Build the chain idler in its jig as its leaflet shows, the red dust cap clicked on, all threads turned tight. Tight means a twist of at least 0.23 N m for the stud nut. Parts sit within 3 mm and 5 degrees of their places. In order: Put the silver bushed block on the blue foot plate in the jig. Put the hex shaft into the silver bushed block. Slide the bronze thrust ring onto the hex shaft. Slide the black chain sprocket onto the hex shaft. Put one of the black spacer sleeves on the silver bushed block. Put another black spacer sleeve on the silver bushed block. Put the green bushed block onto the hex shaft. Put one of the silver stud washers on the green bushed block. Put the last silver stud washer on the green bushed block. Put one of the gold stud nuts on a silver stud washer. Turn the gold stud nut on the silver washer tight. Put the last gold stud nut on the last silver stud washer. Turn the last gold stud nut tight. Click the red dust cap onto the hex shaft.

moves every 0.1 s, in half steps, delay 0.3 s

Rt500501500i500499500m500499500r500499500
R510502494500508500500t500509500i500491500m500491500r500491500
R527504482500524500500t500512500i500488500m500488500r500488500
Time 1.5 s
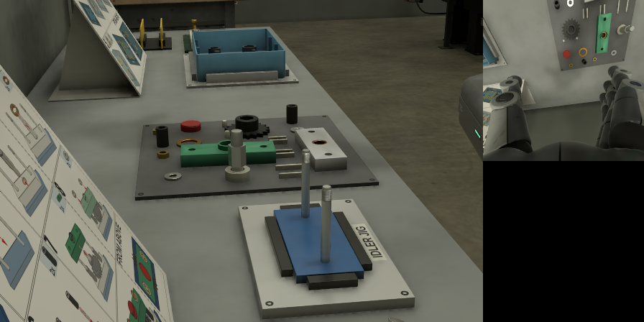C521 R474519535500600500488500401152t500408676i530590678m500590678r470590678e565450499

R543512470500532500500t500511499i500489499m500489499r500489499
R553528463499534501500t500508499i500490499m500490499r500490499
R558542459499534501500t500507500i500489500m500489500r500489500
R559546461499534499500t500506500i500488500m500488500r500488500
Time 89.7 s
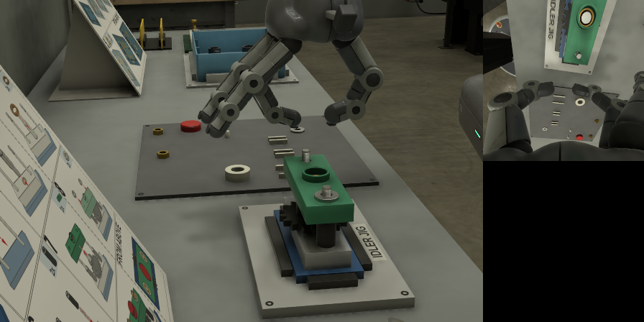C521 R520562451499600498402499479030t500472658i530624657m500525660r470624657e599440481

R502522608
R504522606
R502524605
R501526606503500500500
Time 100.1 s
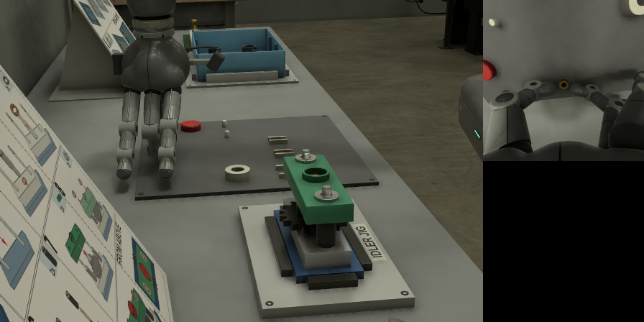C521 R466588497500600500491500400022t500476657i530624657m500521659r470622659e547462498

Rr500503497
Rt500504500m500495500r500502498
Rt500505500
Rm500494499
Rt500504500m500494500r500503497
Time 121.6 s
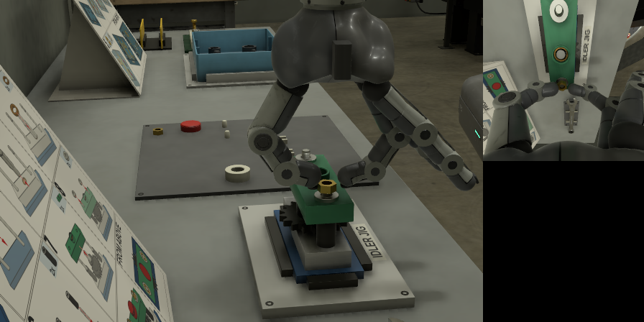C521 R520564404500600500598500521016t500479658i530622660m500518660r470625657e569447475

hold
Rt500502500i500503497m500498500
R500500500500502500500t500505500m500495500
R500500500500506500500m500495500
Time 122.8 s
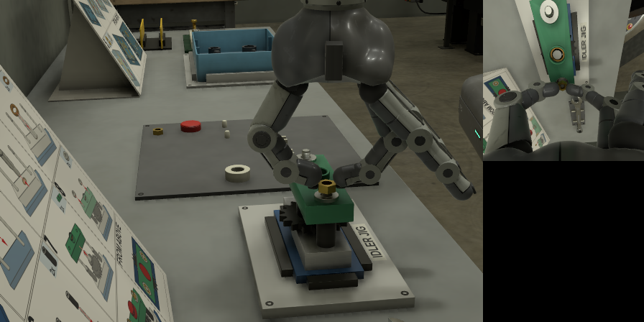C521 R520564404500600500596500471010t500481658i530620661m500514660r470620661e571447473

R500502500500602500500i500492505m500491496r500492505
R500502500500602500500t500507497i500492505m500490495r500492505
R499500501500600500500i500492505r500492505
R499502501500600500500i500492505r500492505
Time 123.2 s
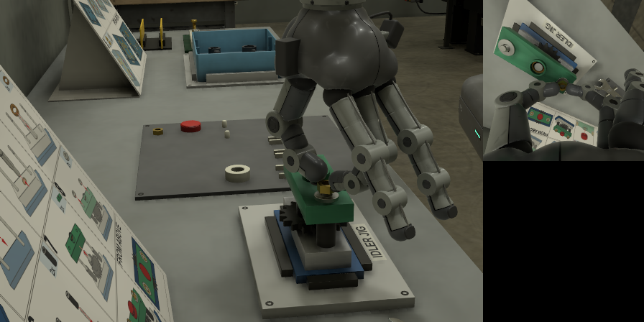C521 R520564403500600500547500412009t500481658i530611668m500514660r470610668e573446471

R499502501500602500500i500492504r500492504
R499502501500602500500i500493503r500495502
R499502501500602500500i500495502r500496501
R500502503500602500500i500496502r500496501
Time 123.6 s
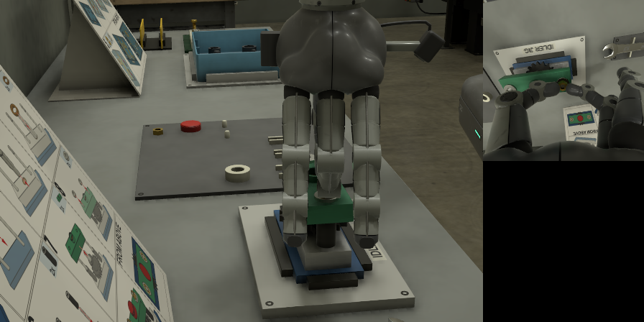C521 R520564403500600500471500404009t500482658i530601674m500514660r470601674e575446468

R500502503500600500500
R500502503500598500500
R500502503500598500500
R501502504500598500500
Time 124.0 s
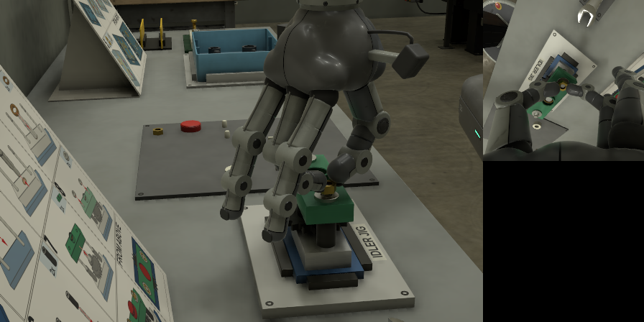C521 R519564403500600500412500452009t500482658i530595676m500514660r470595676e577446466

R501502504500598500500
R501502504500598500500
R501502504500596500500
R503502503500576500500
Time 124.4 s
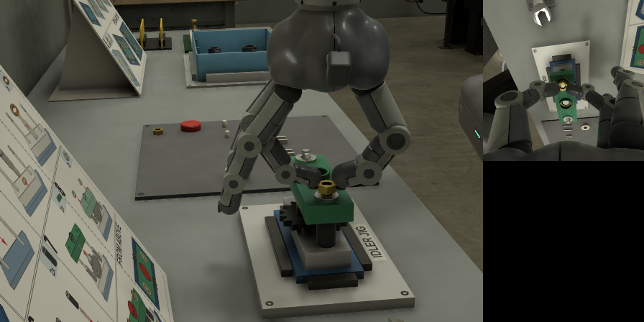C521 R519564404500600500403500526009t500482658i530594676m500514660r470594676e579446465

R503502503501540501500
hold
hold
R503502503500496500500t500505497m500491496
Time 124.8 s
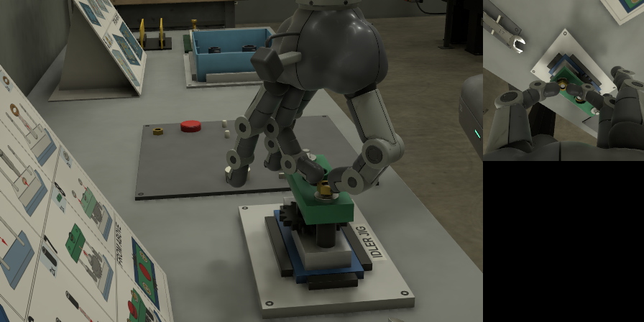C521 R519564404500600500431500573009t500482659i530594676m500514660r470594676e580445464

R503502503500490500500t500502499m500497499
R501502501500478500500t500499500m500501500
R501502501500462500500t500498500m500502500
R501502501500436500500t500496500m500504500
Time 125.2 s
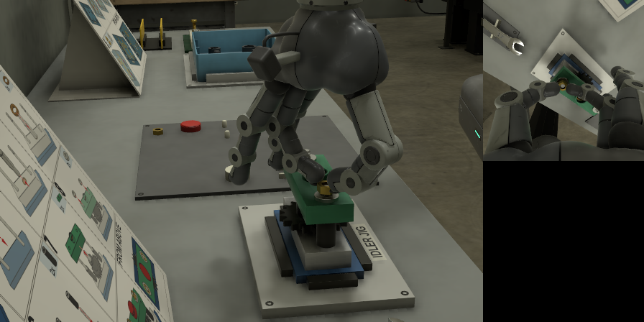C521 R519564404500600500430500571009t500482659i530594676m500514660r470594676e580445464

R500500500500414500500
R499500499500404500500i500504498m500503500r500504498
R499500499500402500500t500500499i500513494r500512494
R500500500500402500500t500501500i500517491r500516491
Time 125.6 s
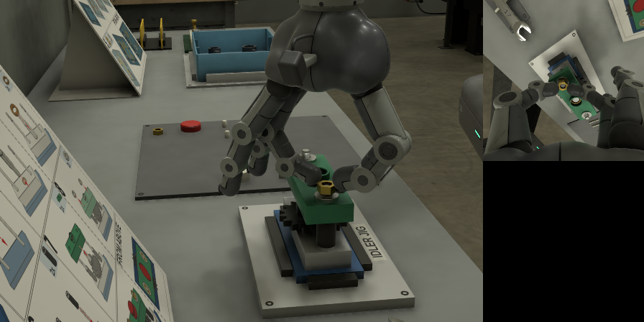C521 R519565404500600500405500533015t500479659i530594676m500517660r470594676e579445465

R501498499500402500500t500501500i500516490r500520488
R501500499501402499500i500516488r500514491
R500500500501404499500i500513490r500510493
R500500500500402500500i500509492r500508494
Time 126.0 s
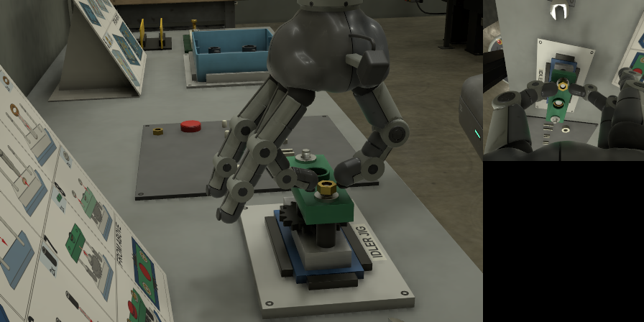C521 R519565404500600500409500459017t500479658i530610668m500519660r470610667e577446467

R501500499500400500500i500505496
R503500500500400500500r500504497
R500500500500398500500
R501500501500398500500
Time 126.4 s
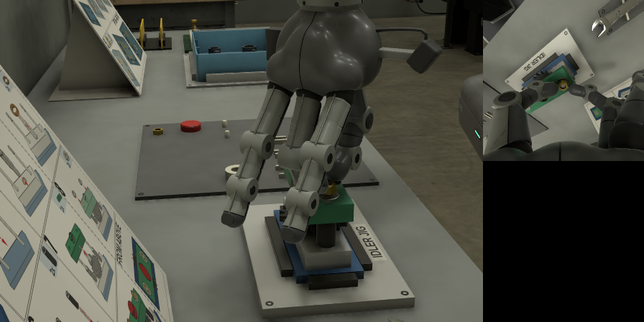C521 R520565403500600500462500407017t500479658i530623658m500519660r470623658e575446468

R501500501500398500500
R500500500500400500500
R501500501500400500500
R501500501500398500500
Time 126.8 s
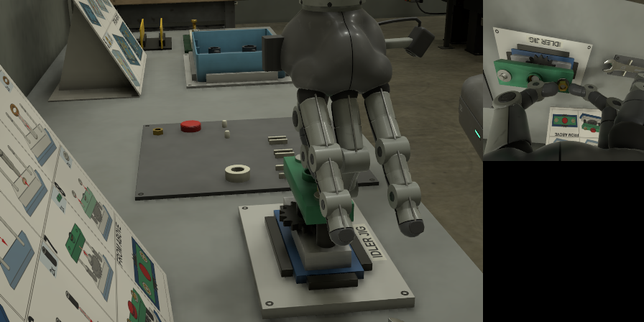C521 R520565404500600500540500408017t500479658i530625657m500519660r470625657e574446470

R501500501500398500500
R501500501500398500500
R500500503500398500500e493502507
R501500501500400500500
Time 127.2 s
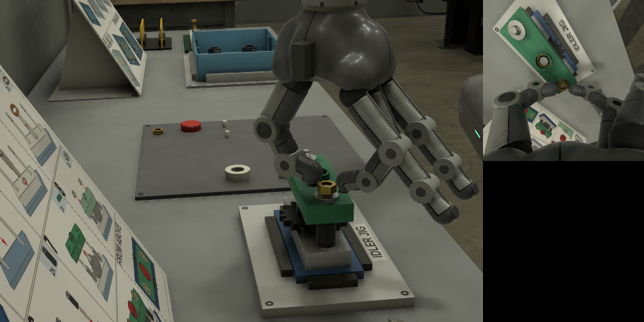C521 R520565404500600500593500463017t500479658i530624657m500519660r470624657e571447473

R500500500500426500500
R499500501500468500500
hold
hold
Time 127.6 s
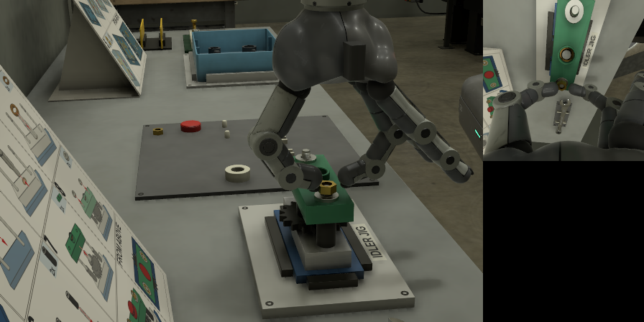C521 R520565404500600500595500532017t500479658i530624657m500519660r470624657e569447475

R500500500500504500500t500505500m500495500
R500500500500508500500
R500500500500520500500t500500499m500495500
R503500500500536500500t500499499m500494499
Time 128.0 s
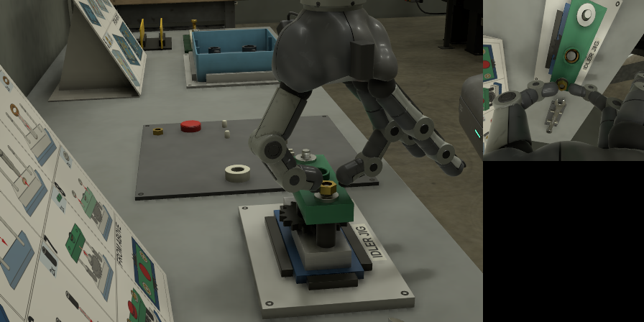C521 R520565404500600500594500534015t500480658i530624657m500518660r470624657e569447475

R503500500500564500500t500501499m500498499
R500500500500590500500t500505498i500497502m500496497r500498502
R499500499500600500500i500494505m500496497r500494505
R499500499500602500500t500506498i500493506m500494497r500492506
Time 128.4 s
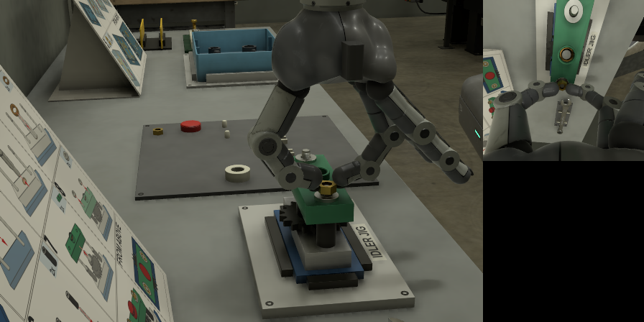C521 R520565404500600500600500505010t500480658i530624657m500513660r470624657e571447474

R500500500500602500500t500506497i500492506m500492496r500492506
R500500500500602500500i500492506r500492506
R500500500500602500500t500507497i500492506m500490495r500492505
R500500500500602500500i500492505r500492505
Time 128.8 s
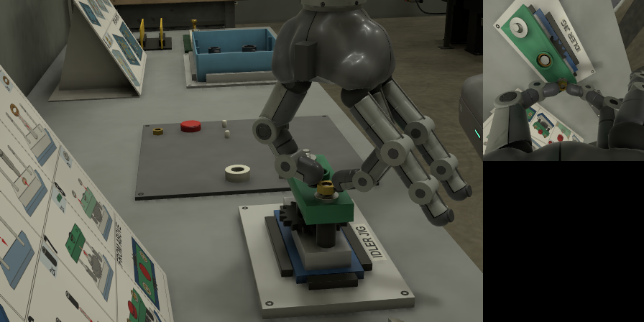C521 R520565404500600500574500433010t500481658i530617663m500514660r470616664e573446471

R500500500500602500500i500492505r500492505
R499500501500602500500t500507496i500492505r500492505
R499500501500600500500i500492505r500492505
R499500501500600500500r500493504
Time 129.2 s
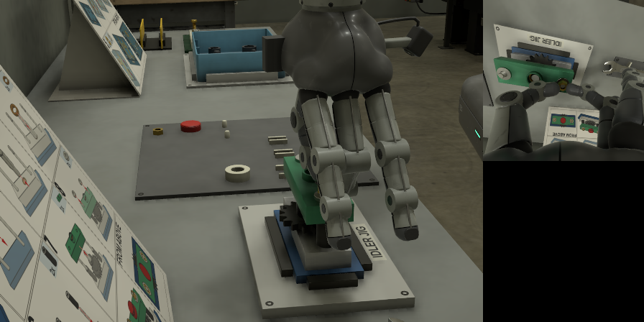C521 R520565403500600500504500400010t500481658i530607670m500515660r470607670e575446469

R499502501499602501500
R499502501499600501500
R500500503500598500500
R500500503500596500500
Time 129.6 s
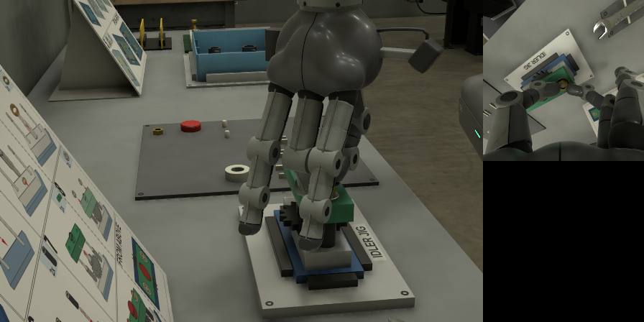C521 R519565403500600500433500426009t500482658i530600675m500515660r470599675e577446467

R500502503500596500500
R500502503500596500500
R500502503500598500500
R501500504500598500500
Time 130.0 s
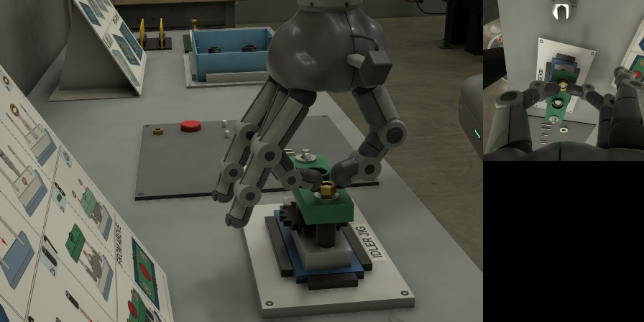C521 R519565404500600500400500492009t500482658i530599675m500515660r470598675e578446465

R503500503500596500500
R503502503500570500500
R501502501500532500500
hold
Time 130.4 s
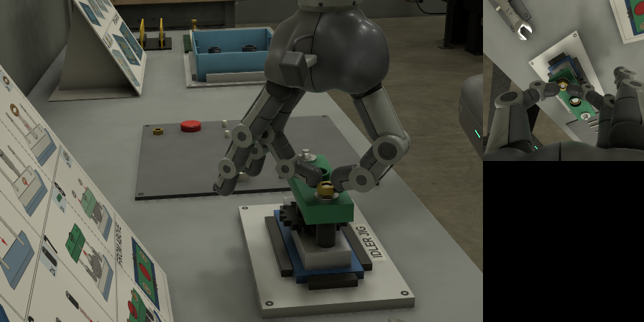C521 R519565404500600500422500562009t500482658i530599675m500514660r470598675e580445464

hold
R501500501500496500500t500504498m500492496r500499500
R501500501500490500500t500501499m500498499
R501502501500478500500t500499500m500501500r500501500
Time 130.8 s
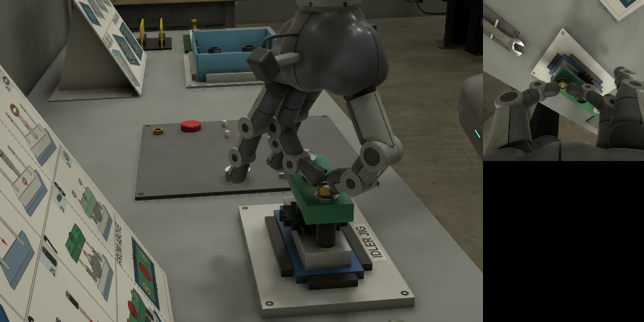C521 R519565404500600500432500573009t500482658i530599675m500514660r470598675e580445464

R501502501500464500500t500497500m500503500r500501500
R500500500500438500500t500496500m500504500
R499500499500414500500t500497500
R499500499500404500500t500499500i500508495r500509495
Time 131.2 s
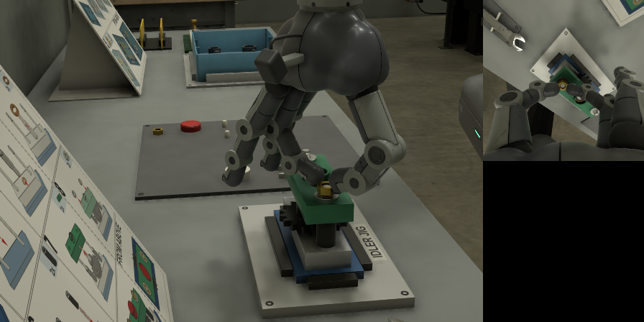C521 R519565404500600500421500561011t500481658i530599675m500515660r470598675e580445464

R500500500500402500500i500514491r500515491
R500498500500402500500t500501500i500519487r500516490
R501500499500400500500i500515489r500514490
R501500499500398500500i500512491r500512491
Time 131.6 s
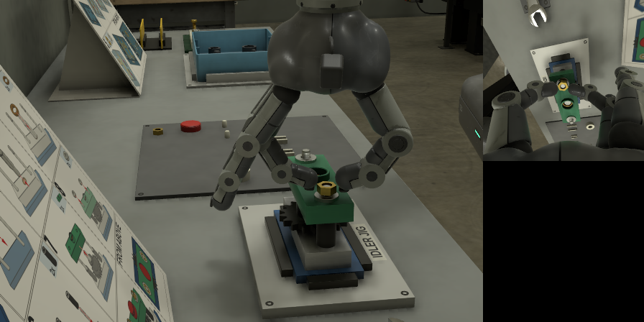C521 R519565404500600500400500495017t500478658i530606671m500518660r470606671e578446465

R500500500500398500500i500507494r500509492
R500500500500400500500r500506495
R500500500500400500500i500501499
R501500499500400500500i500505496
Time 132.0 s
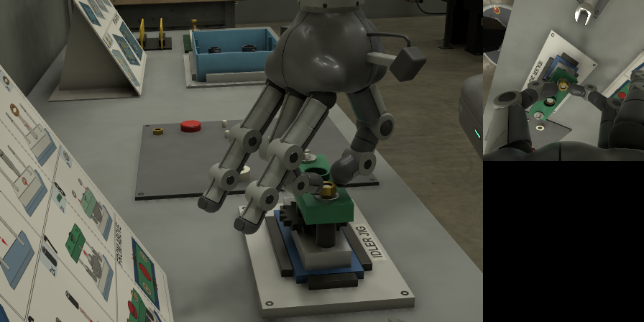C521 R519565404500600500432500426016t500479658i530624658m500518660r470621660e577446467

R503500500500398500500i500505496
R501500501500398500500
R501500501500398500500
R500500500500398500500
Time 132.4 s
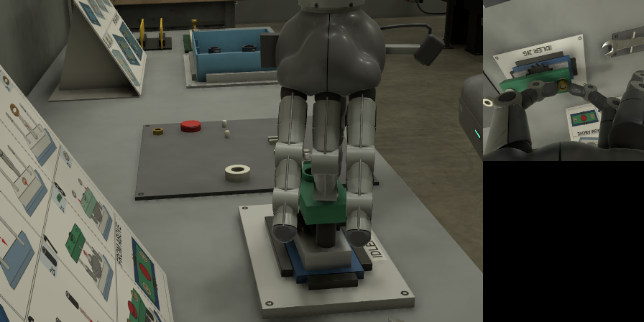C521 R520565403500600500504500400016t500479658i530624657m500518660r470625657e575446469

R500500500501400501500
R501500501500400500500
R501500501500398500500
R500500503500400500500
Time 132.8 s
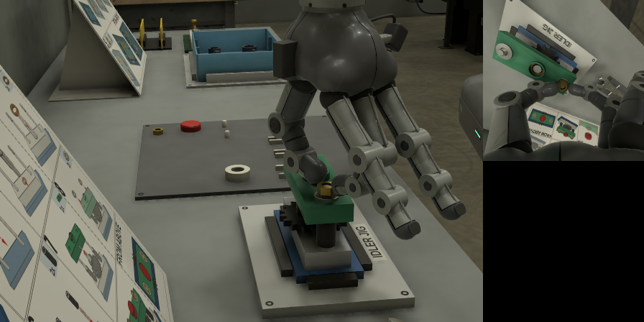C521 R520565404500600500573500432016t500479658i530623658m500518660r470625657e573447471

R501500501500400500500
R501500501500402500500
R500500500500434500500
R500500500500474500500
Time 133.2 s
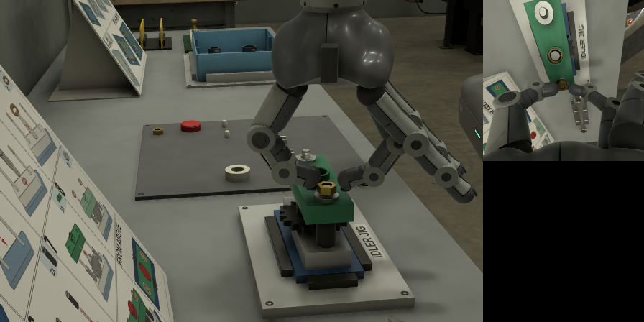C521 R520565404500600500600500504016t500479658i530623658m500518660r470625657e570447474

hold
hold
R499500501500504500500t500503500m500497500
R499500501500508500500t500505500m500495500
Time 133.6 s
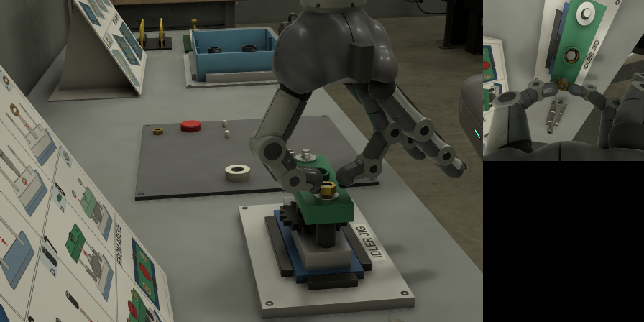C521 R520565404500600500594500534016t500479658i530623658m500518660r470625657e569448475

R500500500500520500500t500505500m500495500
R503500500500536500500t500499500m500495500
R503500500500564500500t500500499m500499499
R501502499500590500500t500503497i500499500m500496497r500499501
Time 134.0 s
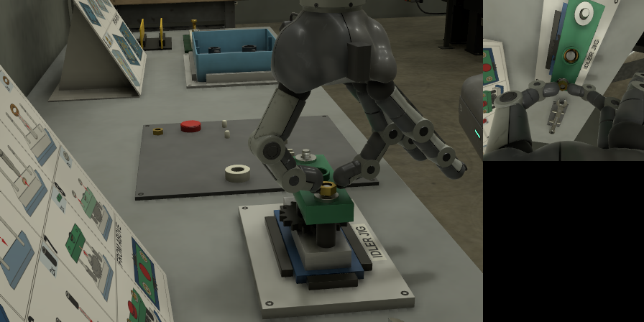C521 R520565404500600500596500526010t500482659i530623658m500515660r470625657e569447475

R500502500500600500500i500497502r500496503
R501500499500602500500t500505498i500496503m500495498r500494505
R500500500500602500500i500497502m500494497r500493506
R499500499500602500500t500505498i500498501m500493497r500492506
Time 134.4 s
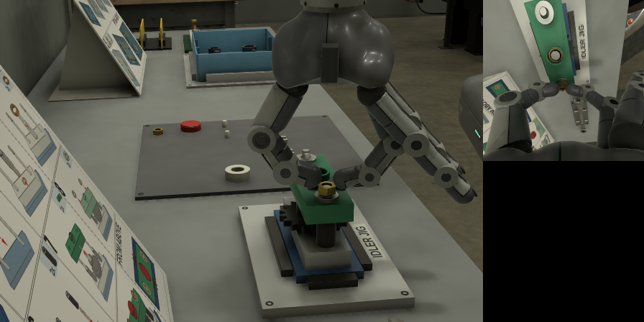C521 R520565404500600500594500466010t500481658i530619662m500514660r470623659e571447473

R499500499500602500500t500506497i500499501m500492496r500492506
R499500499500602500500i500501500m500491496r500494505
R500500500500600500500i500501500m500490495r500492505
R499500501500600500500t500507496i500498501
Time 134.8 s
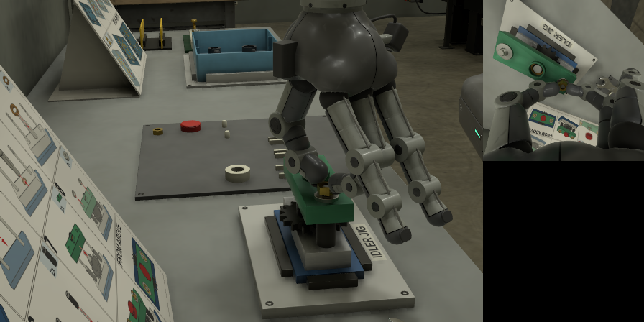C521 R520565403500600500542500409010t500481658i530610669m500514660r470613666e574446470

R499500501500602500500
R499500501499602501500r500494503
R499500501499600501500t500506497i500501499r500493503
R500500503500600500500
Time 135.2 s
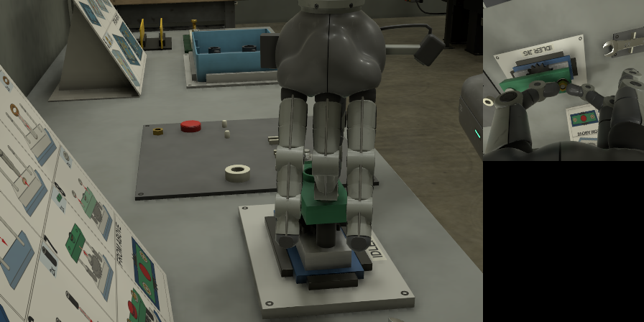C521 R519565403500600500465501406009t500482658i530607671m500514660r470606671e575446468

R500500503500602500500r500494503
R500500503500602500500
R500500503500600500500
R500500503500598500500
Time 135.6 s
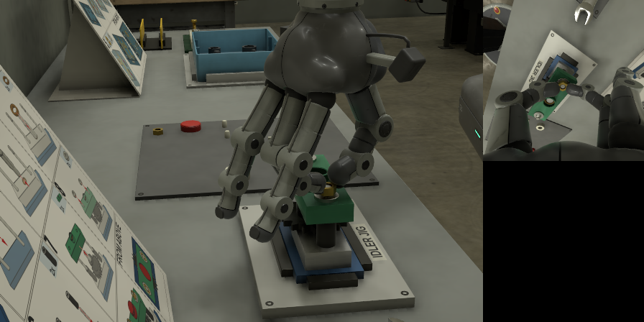C521 R519565403500600500409500458009t500482658i530603674m500514660r470598674e577446466

R501500504500598500500
R501500504500598500500
R503502503500594500500
R503500503500562500500
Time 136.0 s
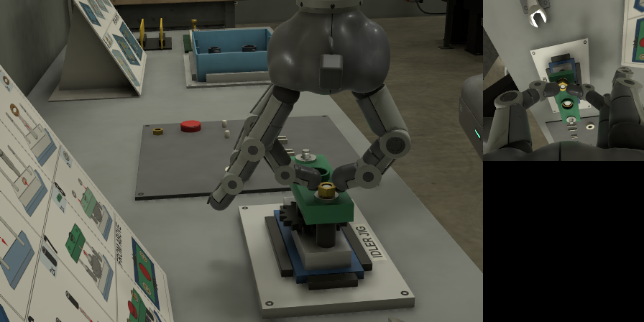C521 R519565404500600500406500533009t500482658i530602674m500514660r470596676e579446464

R503500503500524500500
hold
hold
R501500501500496500500t500505497m500491496r500499500
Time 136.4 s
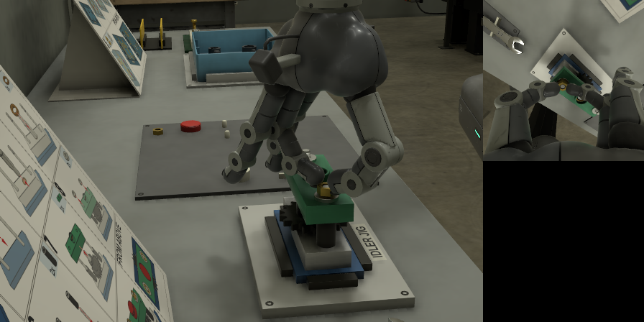C521 R519565404500600500431500573009t500482658i530602674m500514660r470596676e580445464

R501500501500492500500t500502499i500502499m500496498
R501500501500480500500t500499500i500501500m500501500r500501500
R501500501500466500500t500498500m500502500r500501500
R501500501500438500500t500496500m500504500
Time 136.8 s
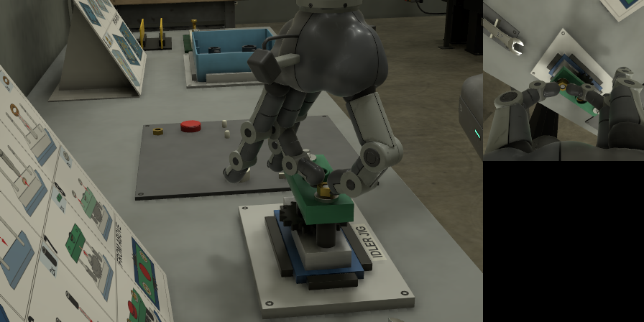C521 R519565404500600500430500571009t500482658i530602674m500514660r470595676e580445464

R500500500500412500500t500497500i500499501
R499500499500402500500t500499500i500511493r500514492
R499500499500402500500r500517490
R501500499500402500500i500516488r500519489
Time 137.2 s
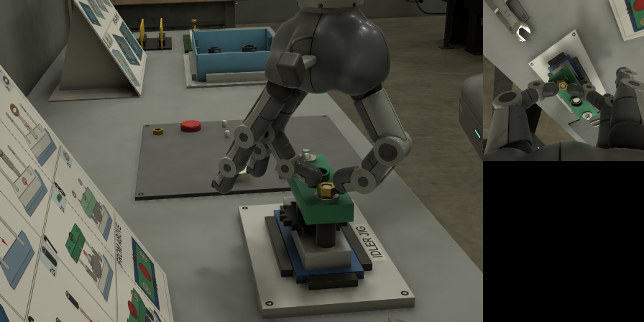C521 R519565404500600500406500533015t500479658i530603673m500517660r470596676e579445465

R501500499500402500500r500515489
R500500500500402500500i500510491r500512491
R500500500500402500500i500506494
R501500499500402500500i500504496r500504496
